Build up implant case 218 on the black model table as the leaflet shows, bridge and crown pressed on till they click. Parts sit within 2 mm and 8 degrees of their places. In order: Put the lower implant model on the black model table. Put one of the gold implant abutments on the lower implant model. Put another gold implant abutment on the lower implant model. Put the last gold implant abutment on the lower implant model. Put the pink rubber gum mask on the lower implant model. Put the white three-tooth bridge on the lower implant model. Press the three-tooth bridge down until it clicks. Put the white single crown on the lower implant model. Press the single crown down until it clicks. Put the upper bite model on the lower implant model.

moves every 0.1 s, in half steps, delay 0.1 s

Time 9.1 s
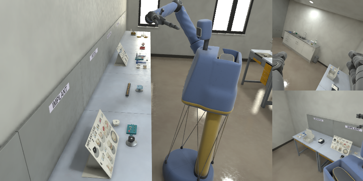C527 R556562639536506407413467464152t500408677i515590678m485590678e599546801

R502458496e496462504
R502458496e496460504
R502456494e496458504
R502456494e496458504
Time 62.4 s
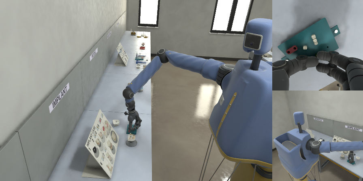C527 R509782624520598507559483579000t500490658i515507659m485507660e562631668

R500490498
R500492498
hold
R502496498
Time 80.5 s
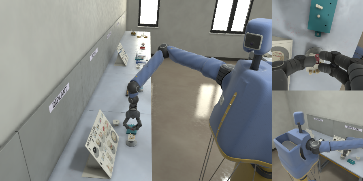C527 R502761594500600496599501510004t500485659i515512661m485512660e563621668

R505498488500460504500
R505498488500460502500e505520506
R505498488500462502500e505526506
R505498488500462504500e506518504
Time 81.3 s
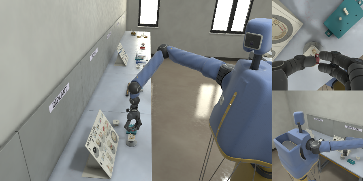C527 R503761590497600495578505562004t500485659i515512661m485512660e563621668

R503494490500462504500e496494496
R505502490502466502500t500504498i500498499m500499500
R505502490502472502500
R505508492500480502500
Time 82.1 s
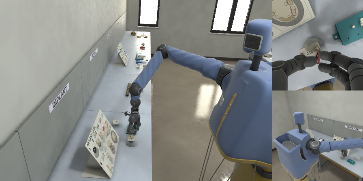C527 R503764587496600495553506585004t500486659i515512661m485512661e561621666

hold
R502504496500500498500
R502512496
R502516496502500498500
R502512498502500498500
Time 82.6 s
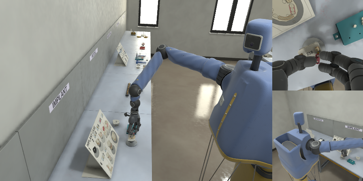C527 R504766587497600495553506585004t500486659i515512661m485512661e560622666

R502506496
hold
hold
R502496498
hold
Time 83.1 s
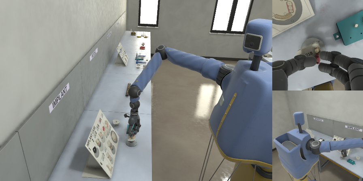C527 R504767587498600496553505585004t500486659i515512661m485512661e559623665

R502500498
R502502498
R502506498
R500508498
R502508498
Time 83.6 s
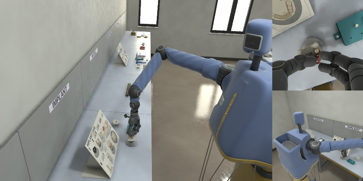C527 R504768587498600495553505585004t500486659i515512661m485512661e559624665

R502506498
R502504498
hold
Ri500496498m500497498
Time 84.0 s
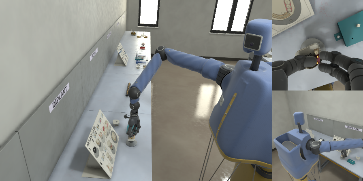C527 R503770587498600495553505585004t500486659i515513661m485513661e558625664

hold
Rt500502499i500497499m500498499
Rt500501500i500499500m500499500
Rt500499500i500501500m500501500
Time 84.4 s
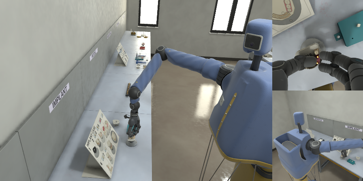C527 R503770587498600495553505585004t500486659i515513661m485513661e559625665

Rt500498500i500503500m500503500
Rt500496500i500504500m500504500
Rt500495500i500504500m500504500
Rt500495501
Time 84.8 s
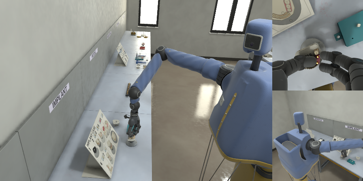C527 R503770587498600495553505585007t500486658i515515661m485515661e559625665

hold
Rt500496502
hold
R500498498t500496502
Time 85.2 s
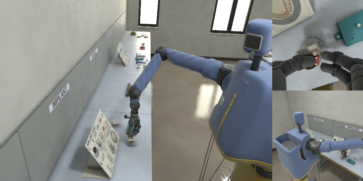C527 R504770587498600495553505585012t500483657i515517661m485517661e559625665

R500492498
R502486496t500496502
R502480496
R502478498t500501500
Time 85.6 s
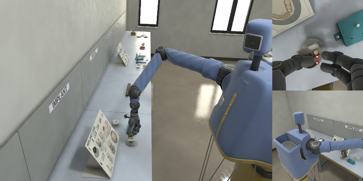C527 R504769587498600495553505585015t500480659i515517661m485517661e559624665

Rt500503499i500500499
Rm500499499
hold
hold
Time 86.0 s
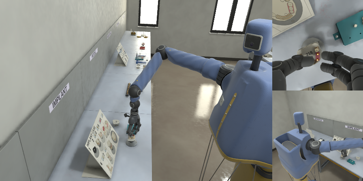C527 R504767587498600495553505585013t500481659i515517660m485517661e559623665

R502480500i500499499m500499499
R501466510500498500500t500502499i500497499m500498499e513478511
R497468542500490502500t500500499i500499500m500499500e539496533
R492482578500482502500t500502499i500498499m500498499e560518549
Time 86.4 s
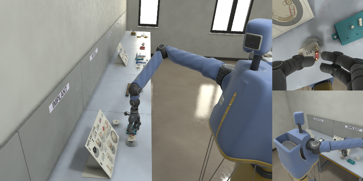C527 R503763589498600495552505585011t500482658i515516660m485516660e560621666

R491496606498480500500t500503499i500497499m500497499e570520554
R487496615498478502500t500500501i500499500m500500501e566502548
R487498613498476502500t500501500i500499500m500499500e555496537
R487506605500478502500t500500501m500500501e546502530
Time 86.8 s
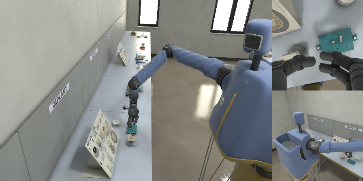C527 R501762611498600493538507592008t500484658i515514659m485514659e573622676

R491526588500482502500i500501501e529510518
R492544568500486502500
R497554542500490502500
R498556520
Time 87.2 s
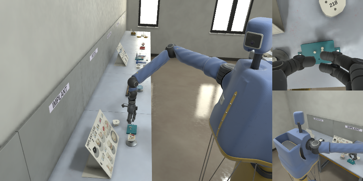C527 R498769628498600492526508596008t500484658i515514660m485514660e580623680

R502544506
R502528500
R502512498
hold
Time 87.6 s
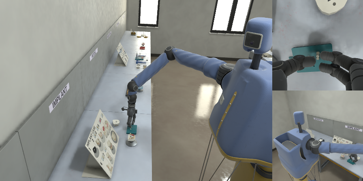C527 R498778630498600492525508596008t500484658i515515660m485514660e579628680

hold
hold
R502510498500498500500
R502522498500496500500
R502524498
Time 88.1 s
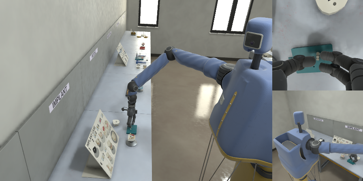C527 R498778630497600492525508597008t500484658i515515660m485514660e578629679

R500516498
R502506496
R502500496
hold
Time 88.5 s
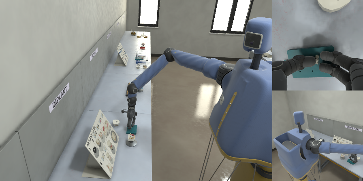C527 R498783630498600492523508597008t500484658i515515660m485514660e577631678

hold
Rt500505500i500495500m500495500
hold
Ri500495500m500495500
Rt500501500i500495500m500496500
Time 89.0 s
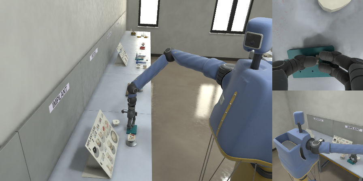C527 R498783630498600492523508597001t500487658i515512660m485511660e577631678

Rt500501499i500498499m500499499
Rt500502498i500498498m500498498
R502496498
R502490498t500504498i500497498m500497498
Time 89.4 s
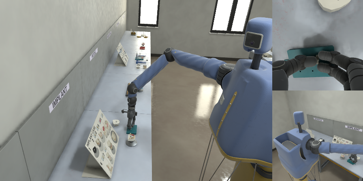C527 R498783630498600492523508597001t500487659i515511661m485510660e577631678

R502484498
R502480498
R502484498
hold
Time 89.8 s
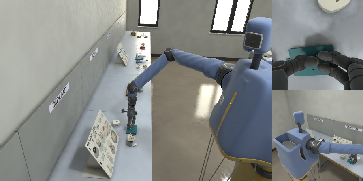C527 R498781630498600492523508597000t500488658i515511661m485510660e578630679

hold
hold
R502478498
R502460496
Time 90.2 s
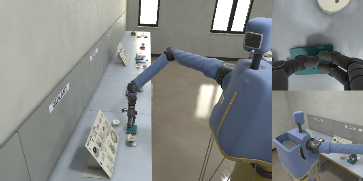C527 R498780630498600492523508597000t500488658i515511661m485510660e578630679

R502440494e509472507
R505432488500502500500
R504430472500504500500
R506440452500506498500
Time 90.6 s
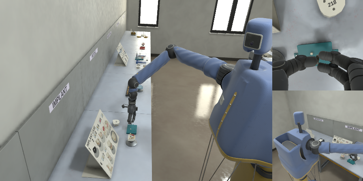C527 R499768629497600492524509597000t500488658i515511661m485510660e581625681

R508460432502510498500
R509478418502514498500
R511490411500514496500e458498474
R513496411500514498500
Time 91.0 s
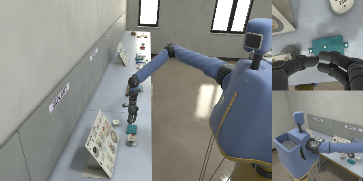C527 R500761615497600493532507594000t500488658i515511661m485510660e578622679

R511496409500514498500
R513498411500514498500
R511496417498514498500
R510500427498512498500e462510471
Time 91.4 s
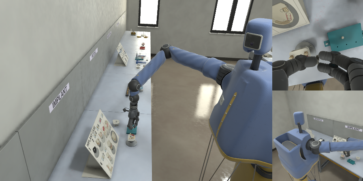C527 R502761596498600494541507591000t500488658i515511661m485510660e569623673

R508508450500508500500e472510478
R504514472500504500500e483512487
R503510490
hold
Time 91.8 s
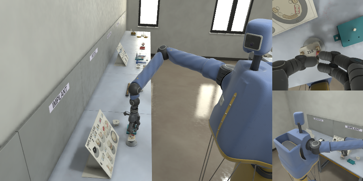C527 R503763587498600493546507588000t500488658i515511661m485510660e563624668

hold
hold
R500504498
R500512498502502502500
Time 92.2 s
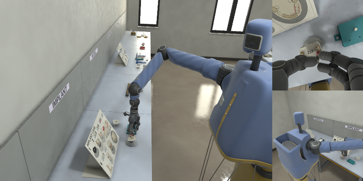C527 R503764587498600493546507588000t500488658i515511661m485510660e562625668

R500516498
R502512498
R502506498
hold
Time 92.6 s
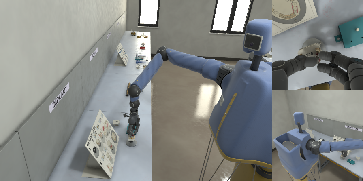C527 R503767587498600494547507588000t500488658i515511661m485510660e562626667

hold
Rt500503499i500495498m500497499
R502498498
R502502498
R502506498
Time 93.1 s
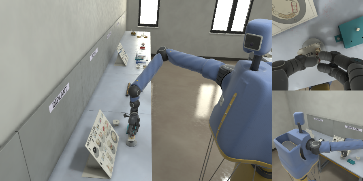C527 R503767587497600494547507588000t500488659i515511661m485510661e562627667

hold
hold
hold
hold
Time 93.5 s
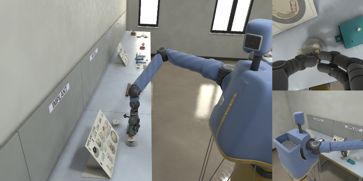C527 R503768587497600494547507588000t500487659i515511661m485510661e561627667

Rt500502499i500498498m500499499
Rt500501500i500499500m500499500
Rt500498500i500502500m500502500
Rt500497500i500503500m500503500
Rt500495500i500505500m500505500
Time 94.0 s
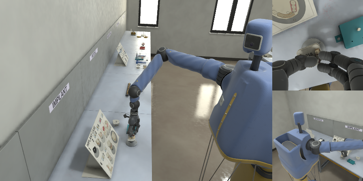C527 R503768587497600494547507588001t500487659i515511661m485510661e561627667

Ri500505500m500506500
hold
hold
Ri500501499
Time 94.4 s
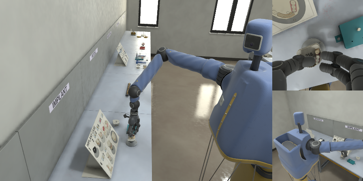C527 R503768587497600494547507588011t500483659i515516661m485516661e561627667

Ri500500499
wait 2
R502494498
R502488498
R502482498
R502478498
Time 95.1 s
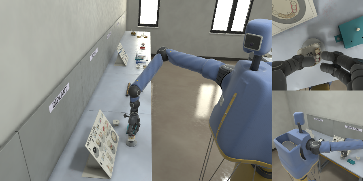C527 R503767588497600494547507588012t500482659i515517660m485517661e562627667

R502482496
R502488496
hold
hold
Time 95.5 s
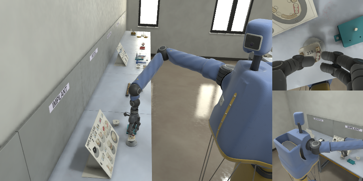C527 R503764587497600494547507588012t500482659i515517660m485517661e562625668

hold
R505496486494502502500
R510498475488504505500
R512502473485506507500
R510508479490504505500
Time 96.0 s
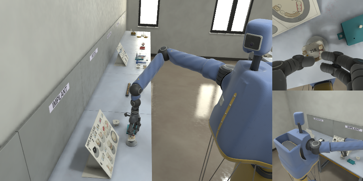C527 R504765584495599489548512587012t500482659i515517660m485517661e564627670

R505508488494502503500
R502506494
R504506500e504502502
R504504500
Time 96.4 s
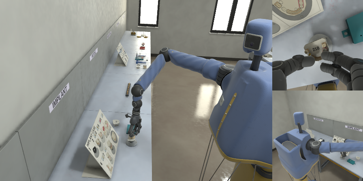C527 R505767582493599485549517585012t500482659i515516660m485517661e567629672

R502506500
R504508498
R502508498
R502510498i500503504
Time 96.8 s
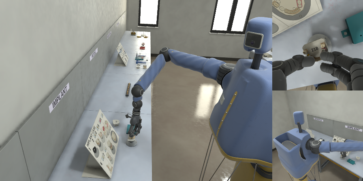C527 R505767583493599485550517585011t500482659i515514657m485517661e567629671

R502512496i500504505
R502512496i500505505
R502516496i500506506
R502518496i500506507
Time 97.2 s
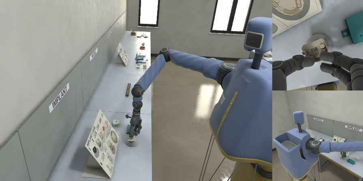C527 R505768583493599485550516585010t500482658i515514656m485517661e567629671

R502518496i500507508
Ri500507509
Ri500508510
Ri500509510
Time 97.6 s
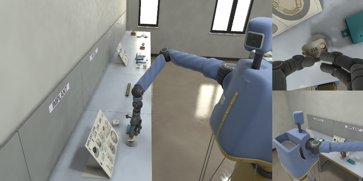C527 R505768583492599486550516585011t500482658i515514656m485517661e567630671

R500512496t500499501i500510511
R500508494
R500502494i500511512
R500498494i500512511
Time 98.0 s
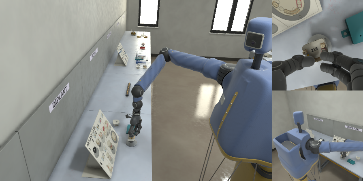C527 R505768583492599486550516585012t500482659i515515658m485517661e566629671

R500496494
R500492494i500511508
R500482494
R502472496t500501499i500508504
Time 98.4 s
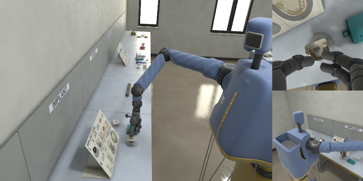C527 R504766582493599485549516585014t500481659i515519665m485517661e566629671

R504466496
R504468496i500494494
R502480496i500492492
Ri500492493
